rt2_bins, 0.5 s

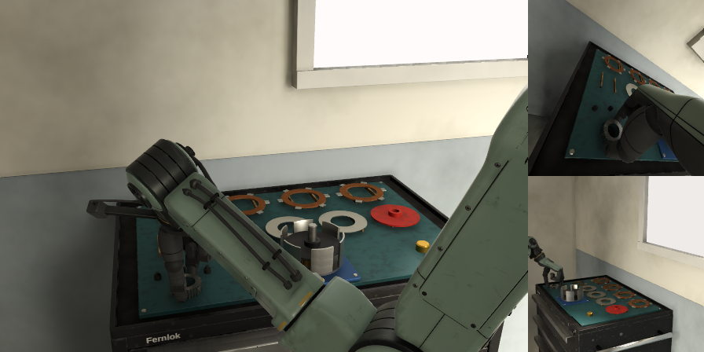R 552 224 20, 0 0 -100, 87 -50 0, 27, tips 20 23 149, 20 85 150, 8 53 80, -13 49 72. Base. Camera -142 362 476, 87 -34 -37, -37 -93 0

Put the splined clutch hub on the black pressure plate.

0 128 118 156 128 128 128 229 128 128 128 128 128 128 128 129 126 128 129 125 128 128 128
